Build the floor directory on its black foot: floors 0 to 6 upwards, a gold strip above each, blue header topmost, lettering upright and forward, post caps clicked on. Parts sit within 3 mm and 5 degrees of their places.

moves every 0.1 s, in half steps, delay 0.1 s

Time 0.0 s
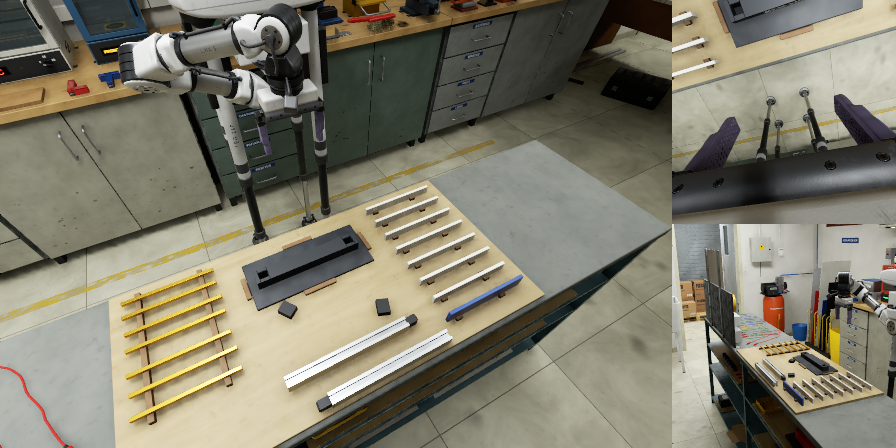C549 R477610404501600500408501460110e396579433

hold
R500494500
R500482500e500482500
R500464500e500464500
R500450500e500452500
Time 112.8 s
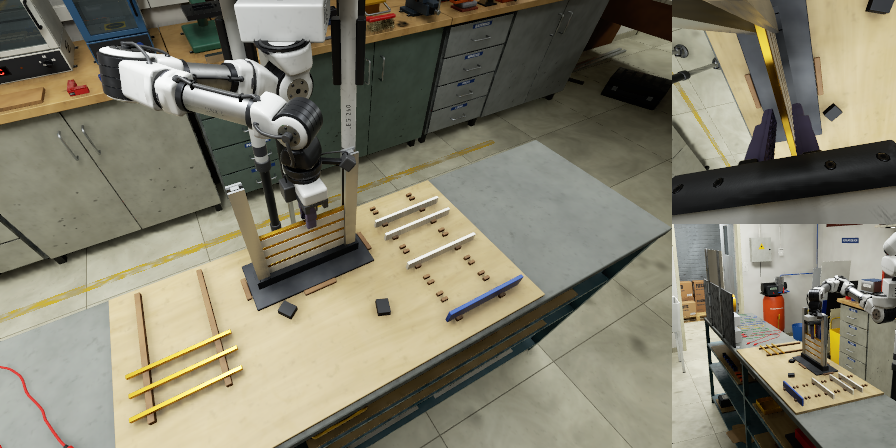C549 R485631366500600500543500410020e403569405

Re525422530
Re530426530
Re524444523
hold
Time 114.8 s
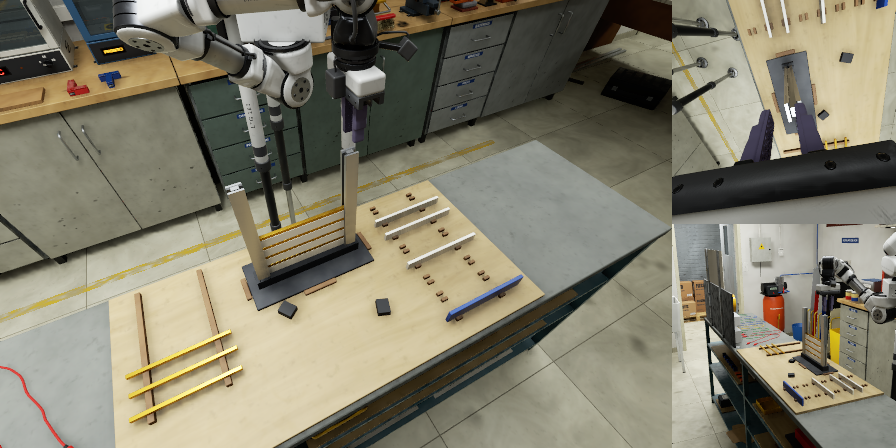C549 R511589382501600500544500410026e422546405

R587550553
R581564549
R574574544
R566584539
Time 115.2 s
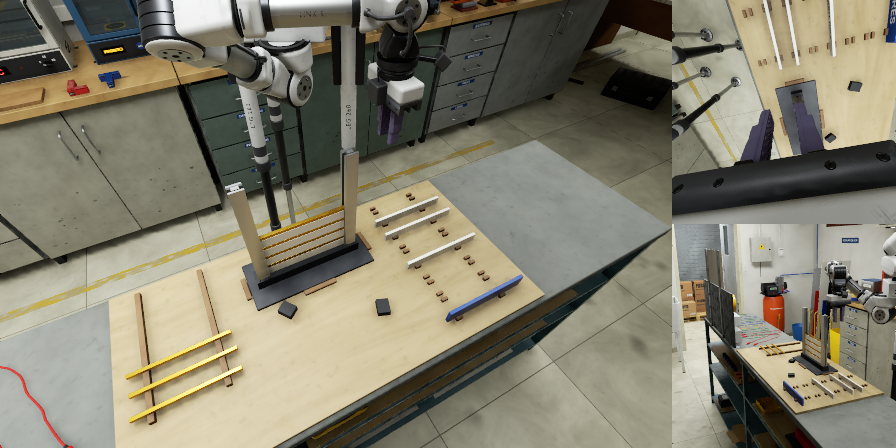C549 R528600393500600501543500410026e436546395

R559592534
R553596531
R546600527
R543602525
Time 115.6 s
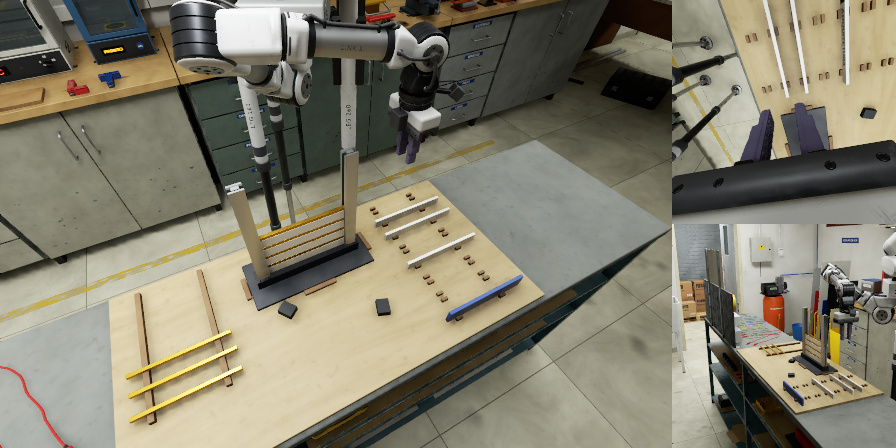C549 R540619401500600501543501410026e449549387

R539604522
R536606521
R531602520
R525592516
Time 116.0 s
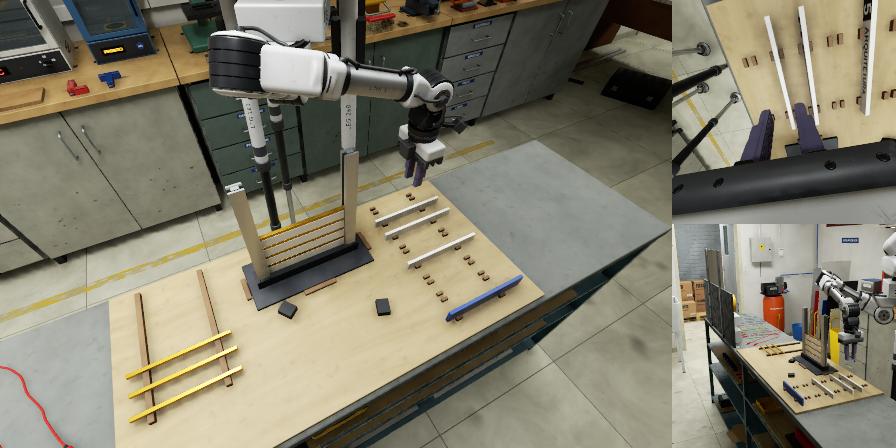C549 R548641405500600501543501410026e463556380

R516566509
R507532505
R503508501
hold
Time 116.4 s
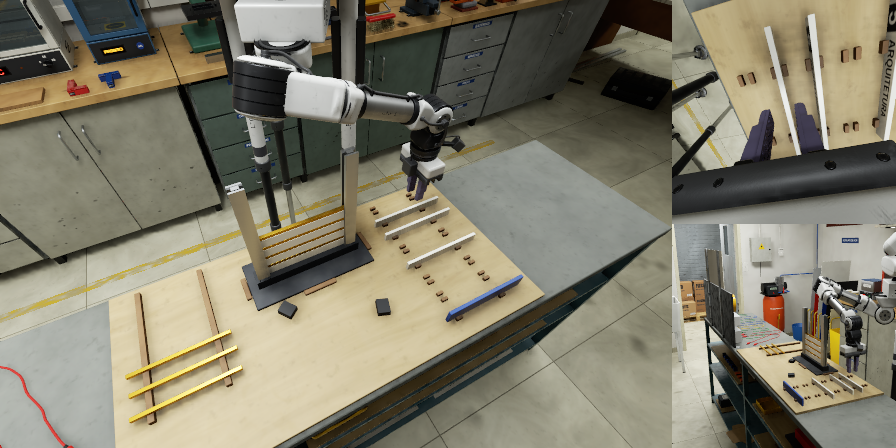C549 R551653407501600501543501410026e471563376

hold
Re503478510
Re510456522
R500498500500498500500e513444529
Re512452527
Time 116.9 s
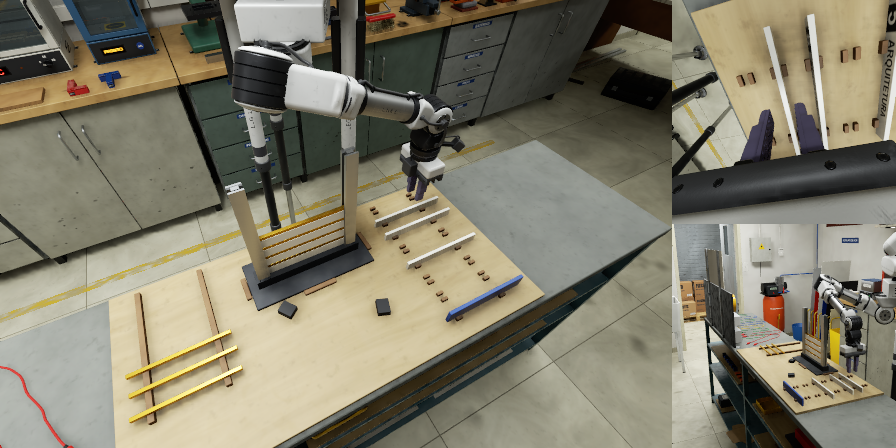C549 R551653407501600501543501410026e472559378

R500500500500500500500
Re504488507
hold
hold
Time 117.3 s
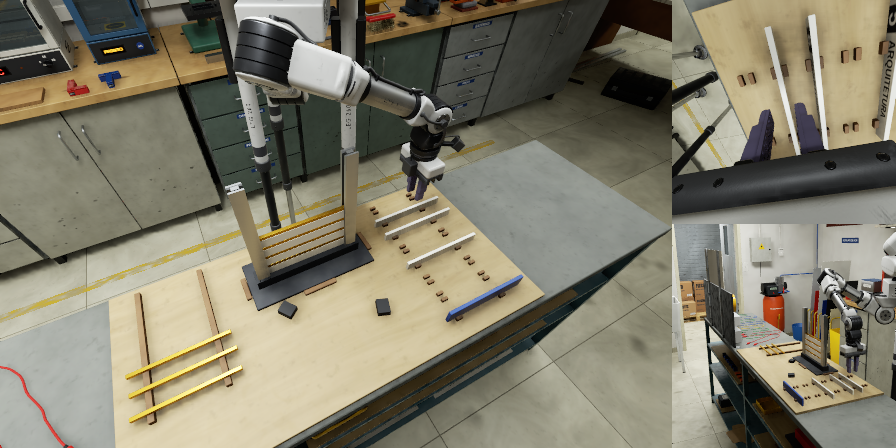C549 R551653407501600501544501410026e474553382

hold
R500510500
R502534499
R502556499
